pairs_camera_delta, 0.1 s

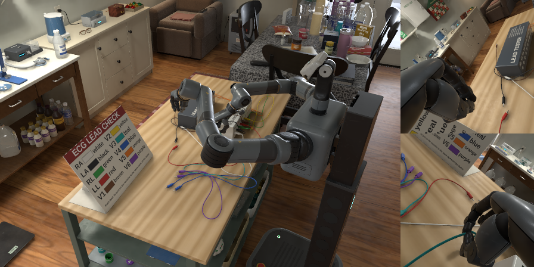R 90 1 1823, -6 90 43, -100 -7 1, 0, tips 17 38 107, 24 49 108, 6 45 64, -14 43 56. L -86 -113 1637, -7 71 70, 42 66 -63, 0, tips 16 -41 122, 24 -52 125, 6 -51 125, -13 -52 121. Base. Camera 1129, 0 -82 -57

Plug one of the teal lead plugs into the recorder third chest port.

R: position x=+4 y=+28 z=+5 rotation rx=+0.0 ry=+0.0 rz=+0.1 thumb thumb_x=+1 thumb_y=+9 thumb_z=-4 index index_x=-1 index_y=-7 index_z=-5 middle middle_x=+0 middle_y=+0 middle_z=+0 ring ring_x=+0 ring_y=-1 ring_z=+0 | L: position x=+0 y=+0 z=+0 thumb thumb_x=+0 thumb_y=-1 thumb_z=-1 index index_x=+0 index_y=+2 index_z=-1 middle middle_x=+0 middle_y=+1 middle_z=-1 ring ring_x=+0 ring_y=+0 ring_z=+0 | base forward=+0 left=+0 turn_left=+0.0
